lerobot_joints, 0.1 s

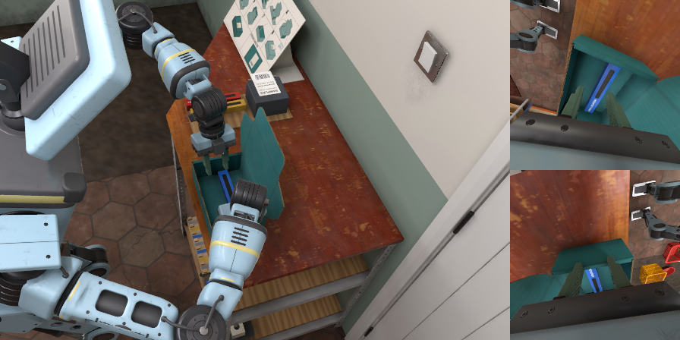R joints 92 35 -71 98 80 -85 -31, 510 -116 86, 0 27 -96, -100 -1 0, 45. L joints 119 28 -104 99 96 -63 -13, 505 61 105, 4 -25 -97, 99 14 0, 41. Torso joints 423. Base. Camera 286 -687 1120, 25 56 -79, 94 -32 8
{"right_j1.pos": 92.2, "right_j2.pos": 34.8, "right_j3.pos": -70.8, "right_j4.pos": 98.2, "right_j5.pos": 80.4, "right_j6.pos": -84.7, "right_j7.pos": -31.5, "right_grip.pos": 41, "left_j1.pos": 119.4, "left_j2.pos": 28.2, "left_j3.pos": -104.4, "left_j4.pos": 98.6, "left_j5.pos": 95.6, "left_j6.pos": -63.0, "left_j7.pos": -13.3, "left_grip.pos": 38, "t1.pos": 422.8, "forward.pos": 0.0, "left.pos": 0.0, "turn_left.pos": 0.0}

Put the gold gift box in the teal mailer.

{"right_j1.pos": 92.0, "right_j2.pos": 34.6, "right_j3.pos": -71.1, "right_j4.pos": 97.7, "right_j5.pos": 80.3, "right_j6.pos": -84.7, "right_j7.pos": -31.5, "right_grip.pos": 41, "left_j1.pos": 121.9, "left_j2.pos": 35.1, "left_j3.pos": -105.2, "left_j4.pos": 105.5, "left_j5.pos": 93.5, "left_j6.pos": -63.2, "left_j7.pos": -1.6, "left_grip.pos": 38, "t1.pos": 422.4, "forward.pos": -0.3, "left.pos": 0.0, "turn_left.pos": 0.0}
